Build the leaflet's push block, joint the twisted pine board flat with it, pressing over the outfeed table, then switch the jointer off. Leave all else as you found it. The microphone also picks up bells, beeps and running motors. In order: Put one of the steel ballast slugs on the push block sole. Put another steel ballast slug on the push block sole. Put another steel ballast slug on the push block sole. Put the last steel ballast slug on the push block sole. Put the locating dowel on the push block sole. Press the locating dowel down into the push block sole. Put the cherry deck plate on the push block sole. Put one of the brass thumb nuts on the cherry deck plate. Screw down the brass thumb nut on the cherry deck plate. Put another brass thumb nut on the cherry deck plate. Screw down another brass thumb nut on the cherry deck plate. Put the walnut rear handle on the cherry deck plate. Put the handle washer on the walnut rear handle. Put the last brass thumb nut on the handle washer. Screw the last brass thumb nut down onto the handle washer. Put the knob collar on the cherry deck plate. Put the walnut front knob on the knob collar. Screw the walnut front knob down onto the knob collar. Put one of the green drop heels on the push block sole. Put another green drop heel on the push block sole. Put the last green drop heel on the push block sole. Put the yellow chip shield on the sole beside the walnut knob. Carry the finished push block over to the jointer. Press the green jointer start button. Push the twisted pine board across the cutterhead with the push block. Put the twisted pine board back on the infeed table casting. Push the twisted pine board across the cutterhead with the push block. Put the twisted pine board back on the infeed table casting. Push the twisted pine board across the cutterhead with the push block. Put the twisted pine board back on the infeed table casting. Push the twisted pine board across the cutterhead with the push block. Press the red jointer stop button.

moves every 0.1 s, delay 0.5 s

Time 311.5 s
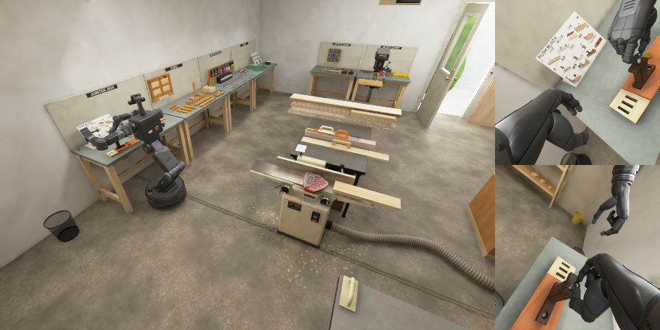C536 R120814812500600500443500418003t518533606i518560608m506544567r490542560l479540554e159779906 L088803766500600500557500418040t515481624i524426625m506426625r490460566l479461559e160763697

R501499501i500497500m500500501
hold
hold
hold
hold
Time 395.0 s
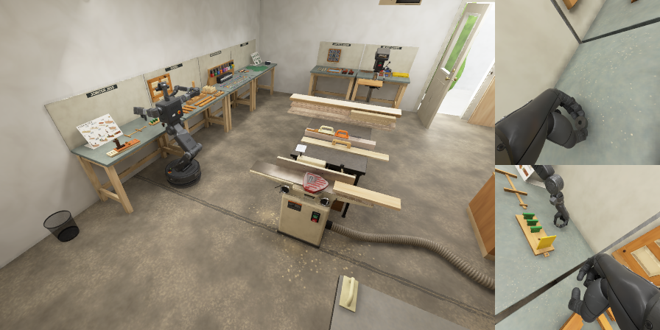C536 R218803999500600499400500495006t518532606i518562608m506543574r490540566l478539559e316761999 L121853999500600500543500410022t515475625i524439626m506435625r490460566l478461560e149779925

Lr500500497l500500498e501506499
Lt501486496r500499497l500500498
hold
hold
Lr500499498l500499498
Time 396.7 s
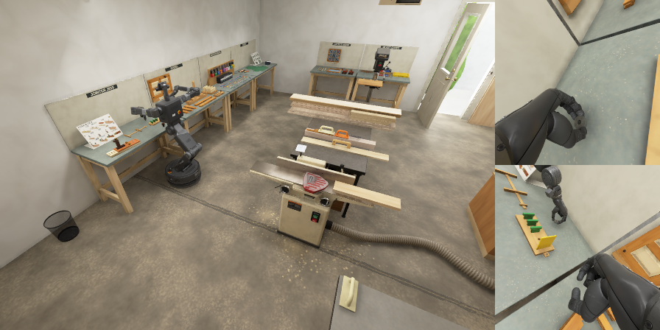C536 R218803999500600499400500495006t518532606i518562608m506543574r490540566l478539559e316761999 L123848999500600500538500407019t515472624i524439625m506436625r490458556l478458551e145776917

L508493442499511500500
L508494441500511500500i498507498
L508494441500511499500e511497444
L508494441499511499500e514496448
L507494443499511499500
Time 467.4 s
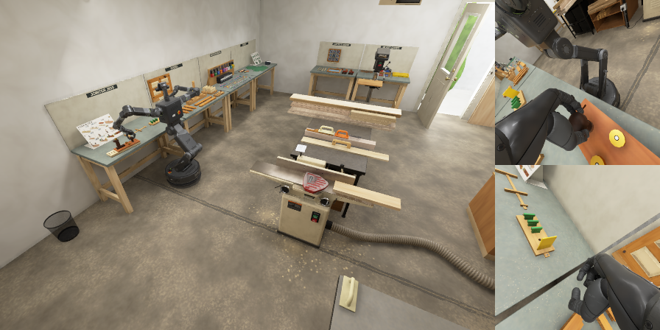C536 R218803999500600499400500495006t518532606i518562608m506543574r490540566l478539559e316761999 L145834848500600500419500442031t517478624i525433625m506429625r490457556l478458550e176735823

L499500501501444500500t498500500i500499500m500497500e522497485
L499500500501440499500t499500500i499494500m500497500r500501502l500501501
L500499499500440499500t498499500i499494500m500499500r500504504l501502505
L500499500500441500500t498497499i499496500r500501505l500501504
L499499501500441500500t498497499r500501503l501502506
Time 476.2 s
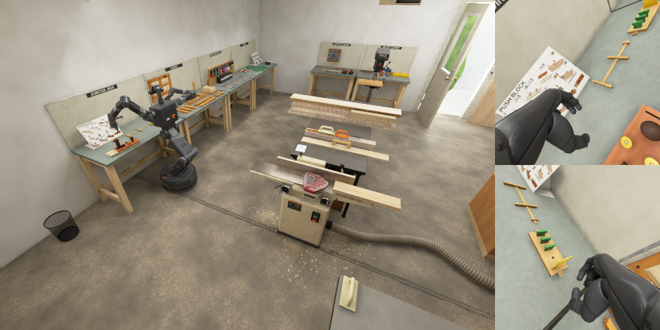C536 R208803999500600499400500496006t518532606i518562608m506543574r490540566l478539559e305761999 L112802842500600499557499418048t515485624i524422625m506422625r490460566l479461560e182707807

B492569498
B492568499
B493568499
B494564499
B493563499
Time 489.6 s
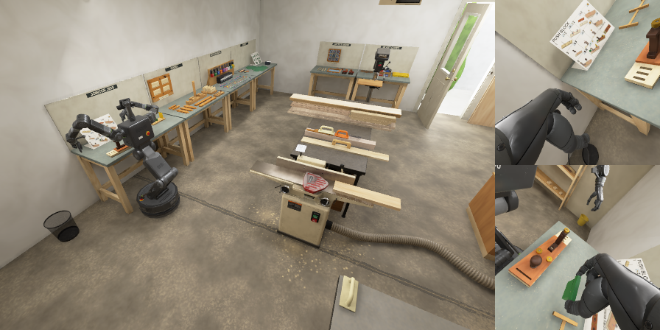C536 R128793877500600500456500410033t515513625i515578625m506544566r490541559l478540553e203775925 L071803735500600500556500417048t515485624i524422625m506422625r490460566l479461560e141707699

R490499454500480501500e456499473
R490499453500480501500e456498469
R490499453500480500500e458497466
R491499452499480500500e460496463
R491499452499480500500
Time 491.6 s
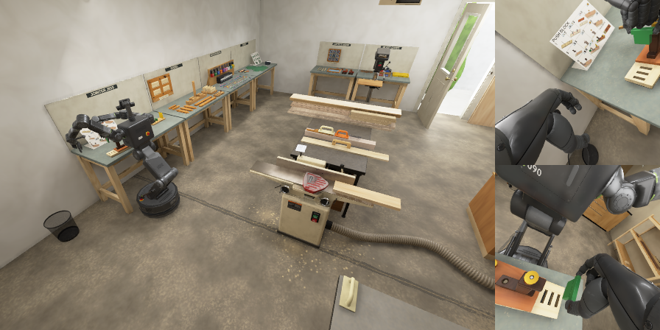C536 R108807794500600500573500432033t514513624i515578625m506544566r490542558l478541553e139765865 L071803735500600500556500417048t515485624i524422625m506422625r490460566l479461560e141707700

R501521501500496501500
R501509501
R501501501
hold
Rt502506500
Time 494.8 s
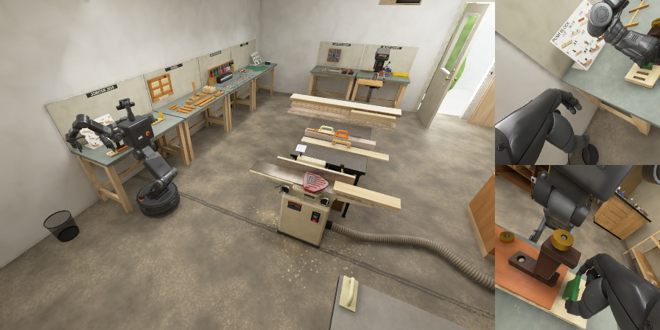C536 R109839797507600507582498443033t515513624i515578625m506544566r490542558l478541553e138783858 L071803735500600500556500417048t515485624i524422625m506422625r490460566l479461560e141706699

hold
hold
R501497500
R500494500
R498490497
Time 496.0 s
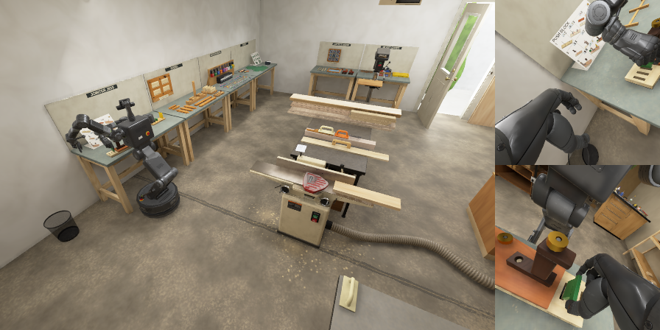C536 R109836796507600507582498443033t514513624i515578625m506544566r490542558l478541553e138782856 L071803735500600500556500417048t515485624i524422625m506422625r490460566l479461560e141706699

R503500502499501501500
R504501504498501502500
R505503507496501502500
R506504509495501502500
R506504509494502502500
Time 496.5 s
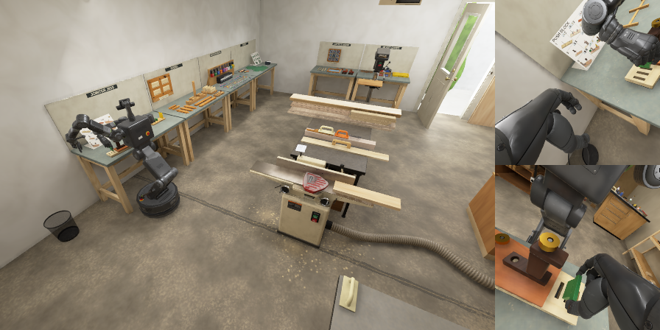C536 R107834795507600507582498443033t514513624i515578625m506544566r490542558l478541553e137781854 L071803735500600500556500417048t515485624i524422625m506422625r490460566l479461560e141706699

R506504508495502502500
R504504505496501502500
R503503503
hold
hold
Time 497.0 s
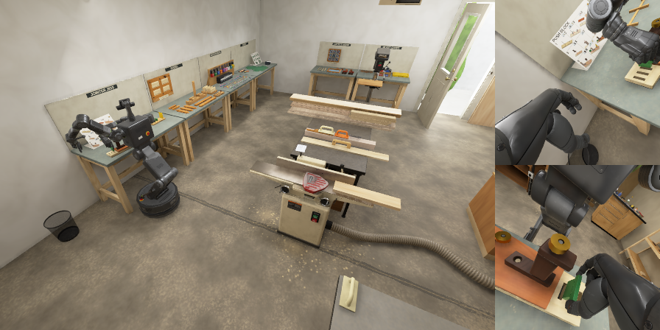C536 R109836797504600501581497442033t514513624i515578625m506544566r490542558l478541553e139782860 L071803735500600500556500417048t515485624i524422625m506422625r490460566l479461560e141706699

hold
hold
R501500500
R501502500
R501503501
R501503501
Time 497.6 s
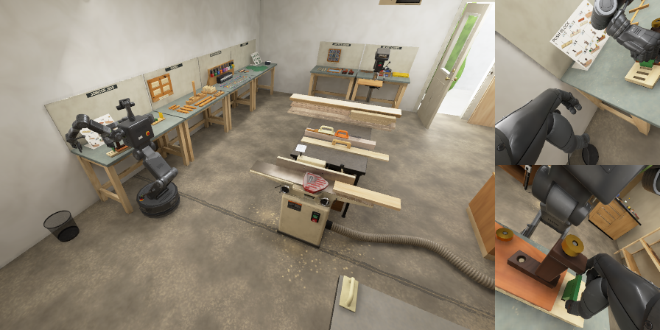C536 R110837798502600497580496440033t514513624i515578625m506544566r490542558l478541553e141785866 L071803735500600500556500417048t515485624i524422625m506422625r490460566l479461560e141706699

R500503501
R501503500
R501504500
R501505501
R501506501
R501506501
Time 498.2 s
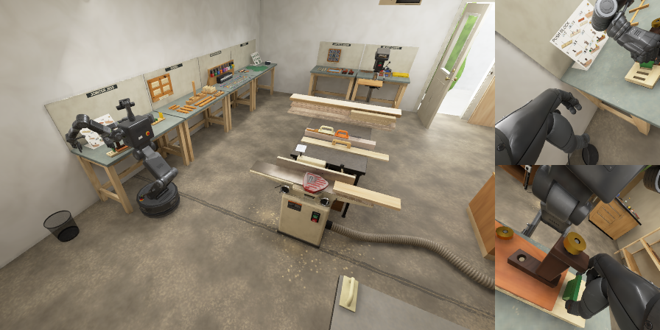C536 R110839798502600497580496440033t514513624i515578625m506544566r490542558l478541553e141786866 L071803735500600500556500417048t515485624i524422625m506422625r490460566l479461560e141706699

R501505501t501506500i500494500
R501505501i500494500
R501505501t500505500i500494500
R501504501t500506499i500494499
R501502500t500506499i500495499
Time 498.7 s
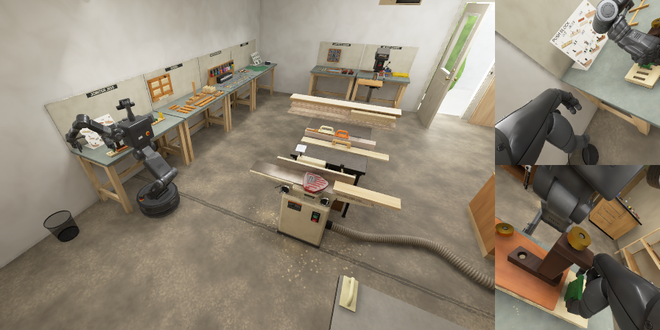C536 R110841798502600497580496441030t515516624i515576625m506544566r490542558l478541553e141787865 L071803735500600500556500417048t515485624i524422625m506422625r490460566l479461560e141706699

Ri501495499
R501501501
hold
R501499501
hold
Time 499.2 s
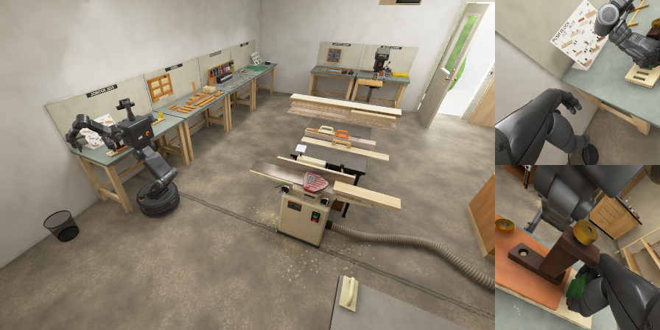C536 R110844798502600497580496440024t515519624i515572625m506544566r490542558l478541553e141789865 L071803735500600500556500417048t515485624i524422625m506422625r490460566l479461560e141706699

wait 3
R501498501
R501497501
R501496500498499500500
R501497500497499501500
R501498500496498501500
R500499500496498501500
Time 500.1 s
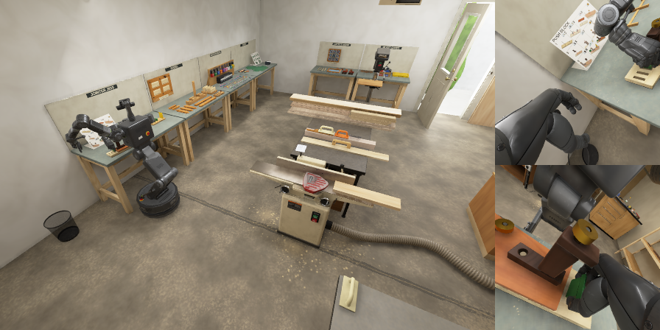C536 R110844798502600497580496440024t515520624i516572625m506545566r490542558l478541553e141789865 L071803735500600500556500417048t515485624i524422625m506422625r490460566l479461560e141706699

R501499500496498501500
R501499500496498501500
hold
hold
hold
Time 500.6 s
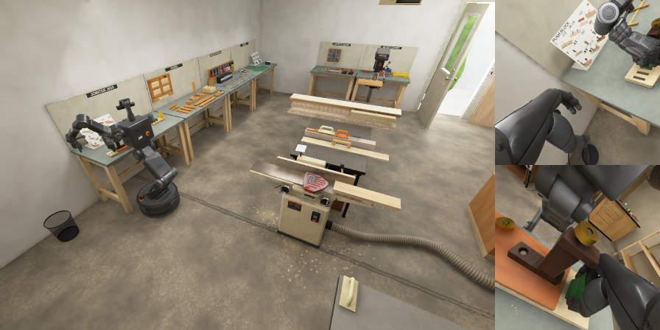C536 R110843798501600493582495442024t515520624i516572625m506545566r490542558l478541553e141789866 L071803735500600500556500417048t515485624i524422625m506422625r490460566l479461560e141706699

hold
R500500501500499500500
R500501502
R500502501500499500500
R501502501
hold
R501501501
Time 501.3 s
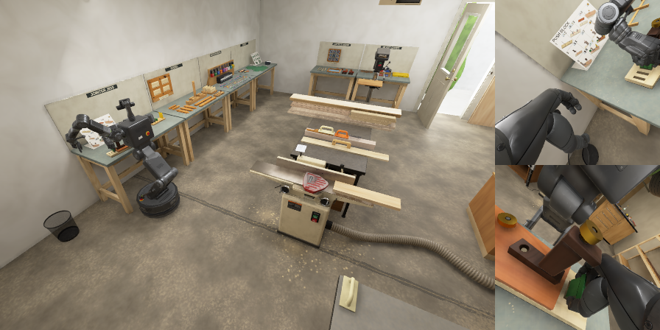C536 R110843798500599488583493444024t515520624i516572625m506545566r490542558l478541553e142790867 L071803735500600500556500417048t515485624i524422625m506422625r490460566l479461560e141706699

R501502501
R501503500
R501503500
R501502500
R501502501
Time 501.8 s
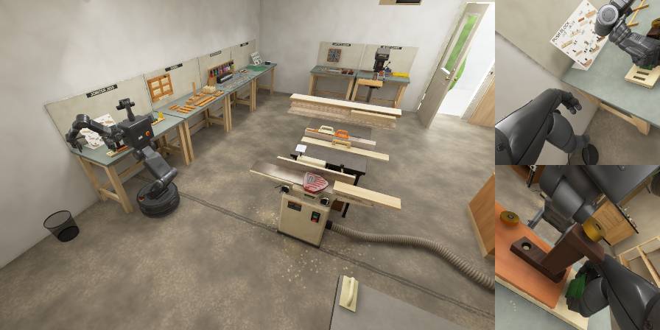C536 R110844798501599488584493445024t515520624i516572625m506545566r490542558l478541553e142791866 L071803735500600500556500417048t515485624i524422625m506422625r490460566l479461560e141706699

hold
R501499501
hold
hold
hold
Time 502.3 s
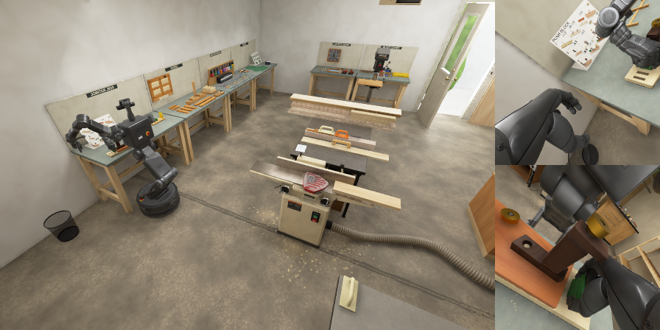C536 R110846798501599488584493445024t515520624i516572625m506545566r490542558l478541553e142792866 L071803735500600500556500417048t515485624i524422625m506422625r490460566l479461560e141706699

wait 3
R501500501
hold
R502500502t501504500i500496500
Rt500501500i500499500
Rt500499500i500501500
Ri500501500
Rt501498500i500502500
Rt501497500i500502500
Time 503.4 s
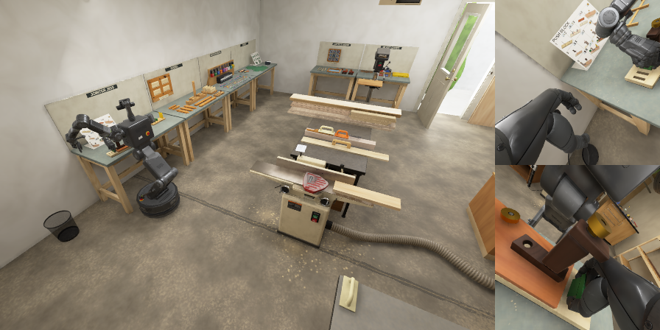C536 R110846798500599488584493445024t515520624i516572625m506545566r490542558l478541553e142792866 L071803735500600500556500417048t515485624i524422625m506422625r490460566l479461560e141706699

R500500501t501493500i500506500m500500501r500500501l500500501
Rt501488500i500509500m500499505r500498503l500500502
Rt502487500m500500506r501497504l500500503
Rt502488500i500505500m500500506l500500503
Rm500500504r500500502
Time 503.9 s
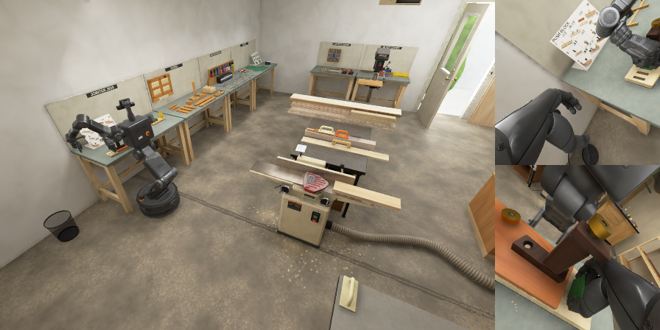C536 R110846798500599489584493445026t514519624i515574625m506545566r490542558l478541553e142792866 L071803735500600500556500417048t515485624i524422625m506422625r490460566l479461560e141706699

Rt501494501r500501504l501499503
hold
Rt501497501r500500502
Rr500501501
Rt500499500
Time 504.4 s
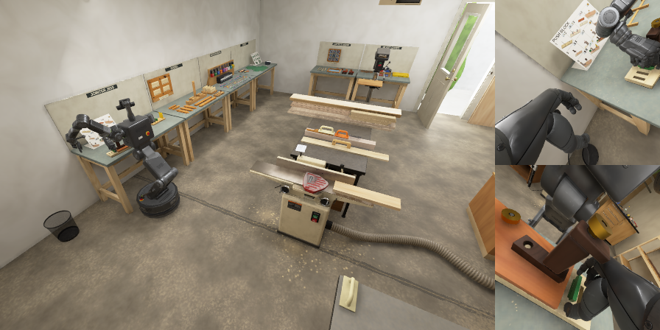C536 R110846798500599489584493445042t515507624i515584625m506544572r490539562l478540557e142792866 L071803735500600500556500417048t515485624i524422625m506422625r490460566l479461560e141706699

Rt499500500
Rt500501500
Rt500501500
Rt500502500
hold
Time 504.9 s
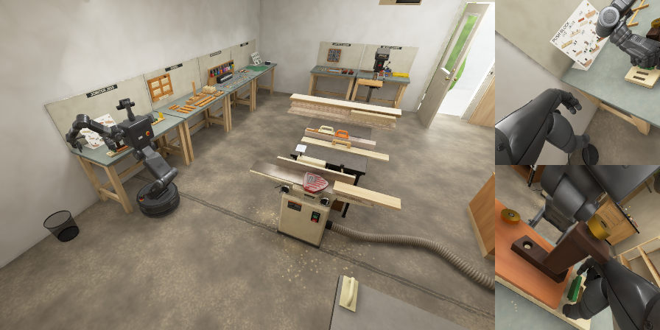C536 R110846798500599489584494445044t516505625i515584625m506544574r490540566l479539559e142792866 L071803735500600500556500417048t515485624i524422625m506422625r490460566l479461560e141706699

R501498500t500502500
R501494500t500503499
R501486500
R500479499t500501500
R499478499
R499481498
R500488499
hold
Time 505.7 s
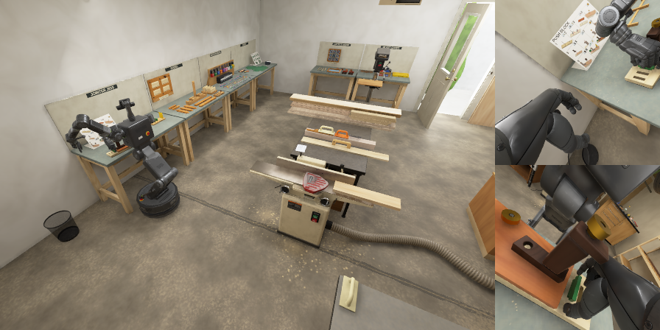C536 R110845798500599489584494445041t515508624i515584625m506544574r490540566l479539559e142791866 L071803735500600500556500417048t515485624i524422625m506422625r490460566l479461560e141706699

hold
hold
R501487501500502501500i500501500
R501473501500504501500e499484507
R501457501499506501500e498468512
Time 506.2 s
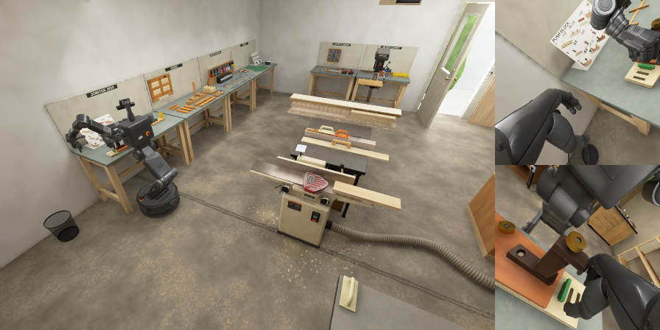C536 R109836797500599489584493445040t515509624i515584625m506544574r490540566l479539559e141788866 L071803735500600500556500417048t515485624i524422625m506422625r490460566l479461560e141706699

R502450501499508500500e498463512
R502447503500510500500e502471514
R503450508500511501500
R506465521500513501500
R509483535500516501500
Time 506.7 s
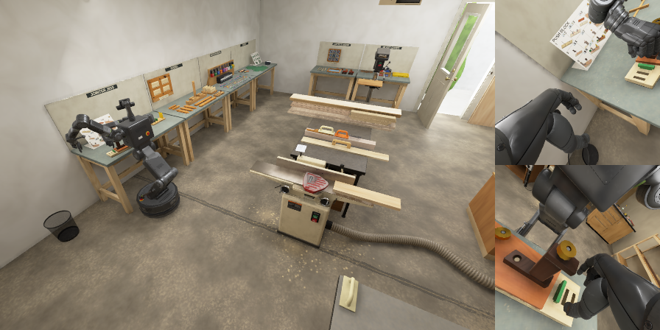C536 R109830797499599488582494443041t515509624i515585625m506544574r490540566l479539559e141785868 L071803735500600500556500417048t515485624i524422625m506422625r490460566l479461560e141706699

R512494546500519501500
R513498550500520501500e533500552
R513499550501520501500e537498550
R513500548501520501500e539498545
R513500549501520501500e541499541
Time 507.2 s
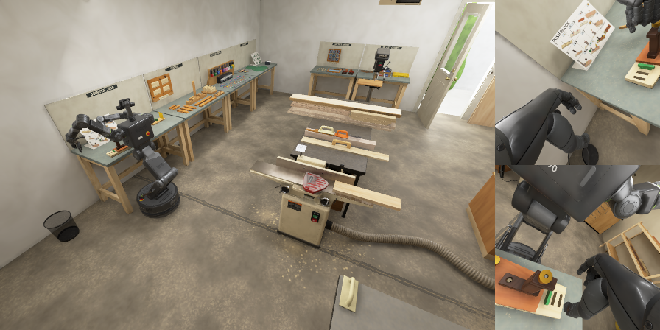C536 R111808802496599489569495428041t515509624i515585625m506544574r490540566l479539559e143772877 L071803734500600500556500417048t515485624i524422625m506422625r490460566l479461560e141706699

R512499549501520502500e545498538
R512499549501519502500e547498534
R512499549501519501500e548499530
R513500549501520501500e549499526
R513500550501521501500e551499523
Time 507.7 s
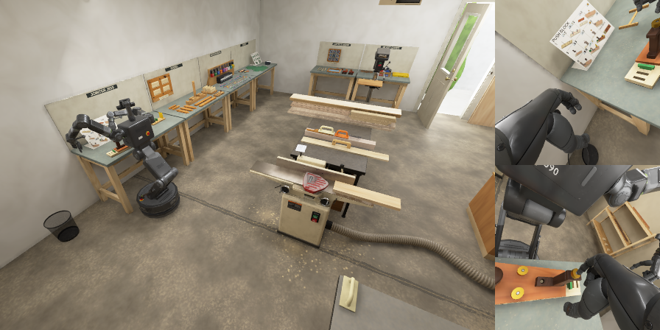C536 R117807827490599492540497408041t515509624i515585625m506544574r490540566l479539559e161772903 L071803735500600500556500417048t515485624i524422625m506422625r490460566l479461560e141707699

R513499549501520502500e551499519
R512499549501519502500e549499515
R512500549501519501500e547499511
R512500549500520501500e547500508
R511499549501520501500e544498505
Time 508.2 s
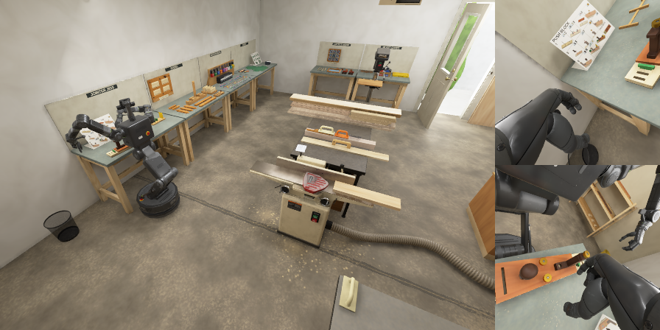C536 R123807852485599498506499400041t515509624i515585625m506544574r490540566l479539559e185771919 L071803735500600500556500417048t515485624i524422625m506422625r490460566l479461560e141706699

R511500549501520501500e543498503
R511499549501520502500
R512499550501520502500
R512499550501520501500
R512500550501520501500
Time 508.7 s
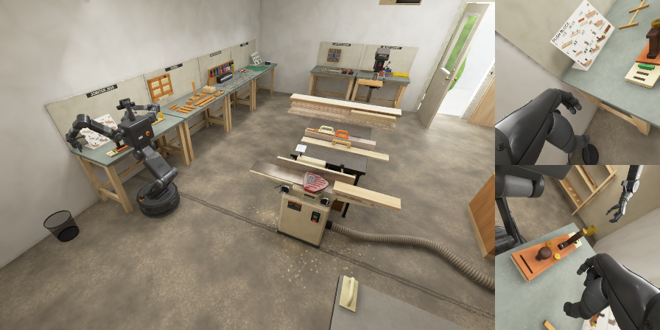C536 R129807876483598505472500404041t515509624i515585625m506544574r490540566l479539559e209770926 L071803735500600500556500417048t515485624i524422625m506422625r490460566l479461560e141706699

R511500549501521501500
R510499548501520502500
R510499548501520501500
R511500549502520501500
R511500549502520501500
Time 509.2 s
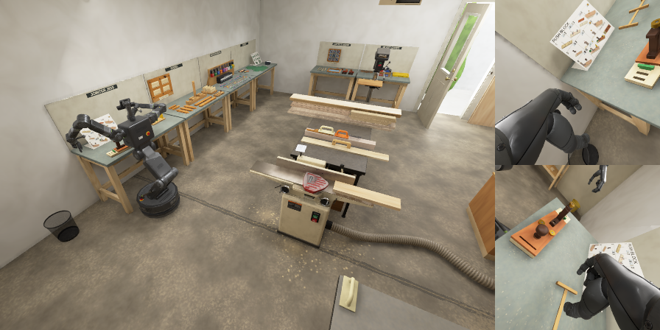C536 R136807901484598512441500420041t515509624i515585625m506544574r490540566l479539559e229770925 L072803735500600500556500417048t515485624i524422625m506422625r490460566l479461560e141707699

R511501548501520502500
R510505548501520501500
R510511548502520500500
R509515548502520500500
R509518547502520500500
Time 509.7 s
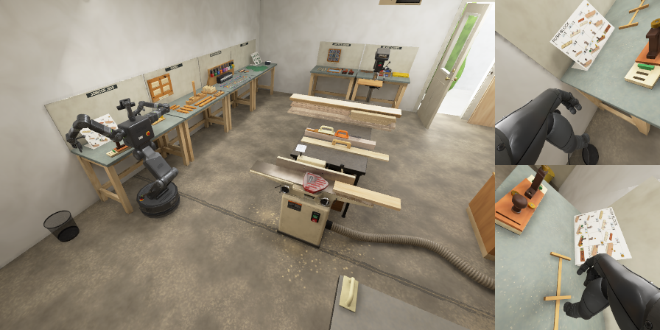C536 R142807926487597519416499445041t515509624i515585625m506544574r490540566l479539559e241770923 L072803735500600500556500417048t515485624i524422625m506422625r490460566l479461560e141707699

R509519546502519500500
R510520547502520499500
R510519547502520499500e493500503
R509519547502520499500e491499504
R509518548502520500500
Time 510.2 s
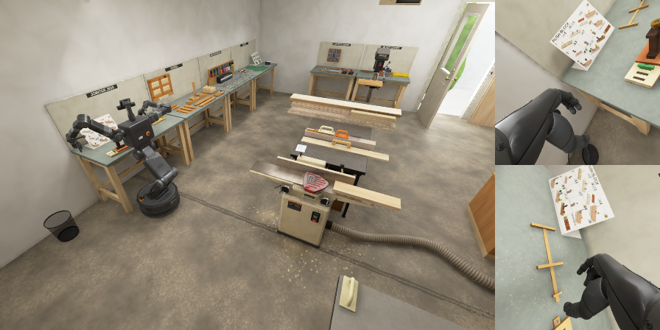C536 R148812951493597524403499478041t515509624i515585625m506544574r490540566l479539559e246770921 L072803735500600500556500417048t515485624i524422625m506422625r490460566l479461560e141707699

R509520548502520500500
R509519548502520499500
R509518546502519499500
R507515538502516499500
R505512528502512500500
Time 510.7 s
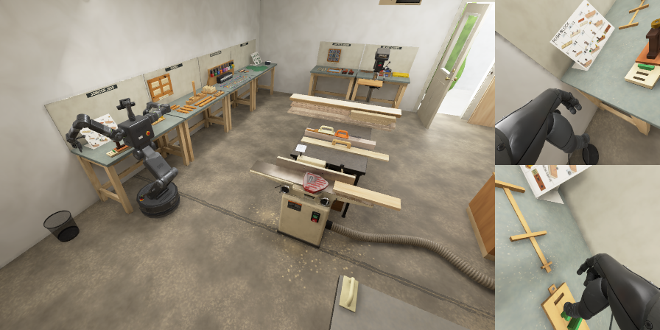C536 R154822975504596527401500512041t515509624i515585625m506544574r490540566l479539559e243770922 L072803735500600500556500417048t515485624i524422625m506422625r490460566l479461560e141706699

R502505515501507500500
R501501505
hold
hold
hold
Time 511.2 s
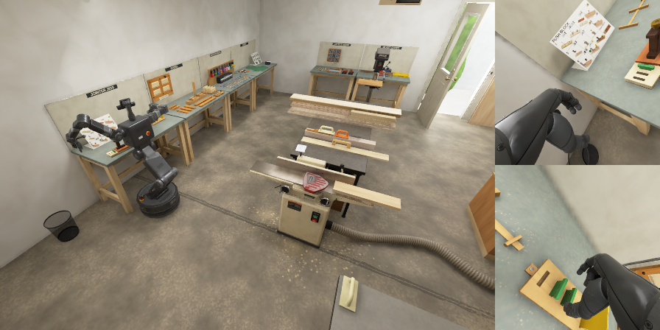C536 R160831997513596526409501542041t515509624i515585625m506544574r490540566l479539559e234773925 L072803735500600500556500417048t515485624i524422625m506422625r490460566l479461560e141707699

hold
R498499498
hold
hold
R499499499
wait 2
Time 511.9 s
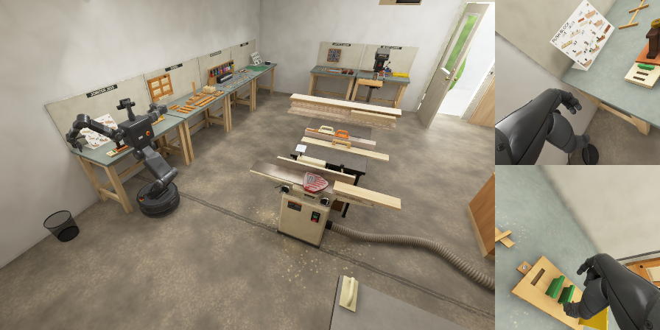C536 R160832999514595526411500546041t515509624i515585625m506544574r490540566l479539559e231774925 L072803735500600500556500417048t515485624i524422625m506422625r490460566l479461560e141707699

R499505497
R499511495
R500517494
R500519494
R500519495
R500515498501499501500
R500511499
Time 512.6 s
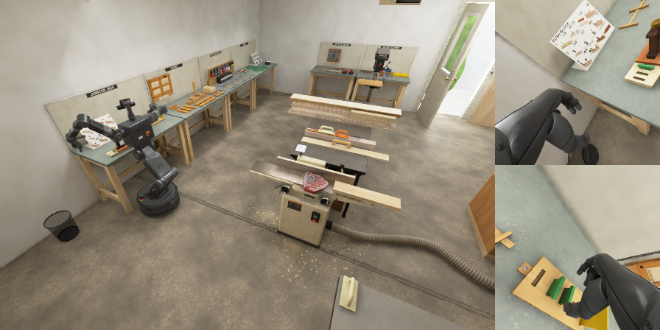C536 R160833999514595526411500546041t515509624i515585625m506544574r490540566l479539559e231774925 L072803735500600500556500417048t515485624i524422625m506422625r490460566l479461560e141707699

R500507500500500500500
R499503499
hold
R500499500
Rt500502500i500497500
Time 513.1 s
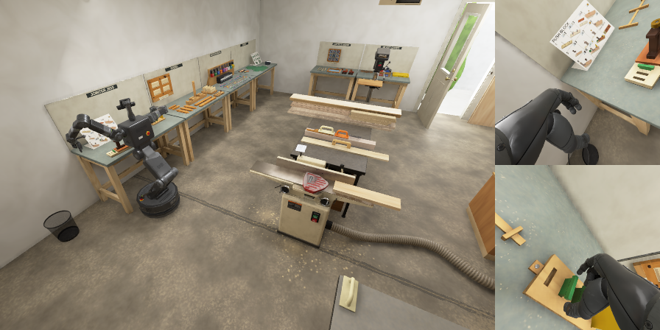C536 R159842997514595527411500546041t515509624i515585625m506544574r490540566l479539559e231776925 L072803735500600500556500417048t515485624i524422625m506422625r490460566l479461560e141707699

Rt500504500i500494500
hold
Rt500504500i500495500
Rt500503500i500500501
Rt500503500
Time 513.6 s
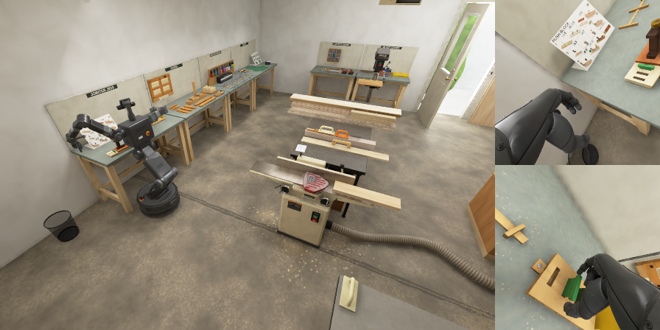C536 R159844997514595527411500546041t515509624i515585625m506544574r490540566l479539559e231777925 L071803735500600500556500417048t515485624i524422625m506422625r490460566l479461560e141707699

Rt500502500i500496500
Rt500504500i500492499m500500497r500500497l500500498
hold
Rt500506499i501492499m500500497l500500497
Rm500500497r500500497
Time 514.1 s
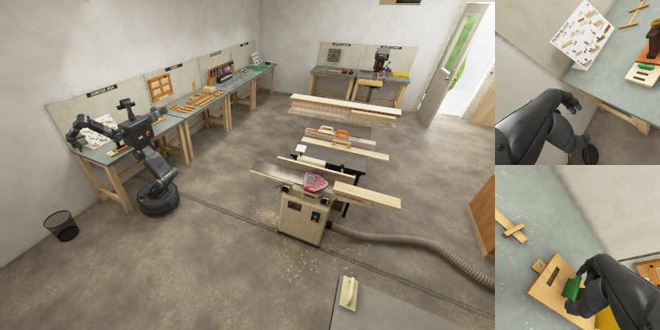C536 R159844997514595527411500546034t515513624i515580625m506544574r490540566l479539559e231777925 L072803735500600500556500417048t515485624i524422625m506422625r490460566l479461560e141707699

Rm500500497l501501498
R500499499m500500497r500500497l501501498
hold
Rm500500498r499501498l500500498
hold
hold
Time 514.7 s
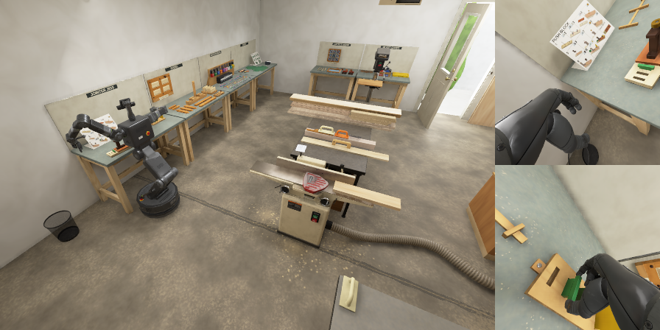C536 R159844997513595527411500546033t515514624i515579625m506544569r491540562l479540556e231777925 L071803735500600500556500417048t515485624i524422625m506422625r490460566l479461560e141707699

hold
R500498499
R500493499
R500486499
R499478495500498500500
R497474489500496500500
R494471479500492500500
R493472469500488500500
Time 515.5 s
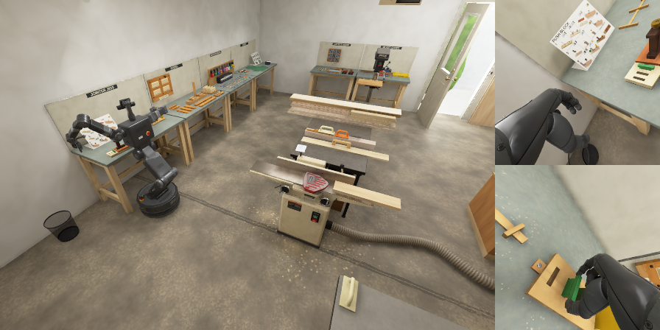C536 R159844997513595527411500546033t515514624i515579625m506544566r490541559l479540553e231777925 L071803735500600500556500417048t515485624i524422625m506422625r490460566l479461560e141707699

R491472462500485500500
R490471460500485500500
R490472460499485500500
R490471460499484500500
R490472461499484500500
